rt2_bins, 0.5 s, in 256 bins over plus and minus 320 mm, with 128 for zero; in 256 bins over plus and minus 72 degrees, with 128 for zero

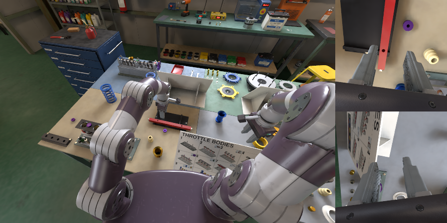R 289 -367 1073, 0 1 -100, 99 12 0, 38. L 534 26 919, -1 2 -100, -96 28 1, 43. Base. Head 0 52. Camera 18 -2 1604, 61 0 -79, 0 -100 0

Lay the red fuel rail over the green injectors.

0 128 128 128 128 128 128 153 132 125 107 128 129 129 140 128 128 128 128 128
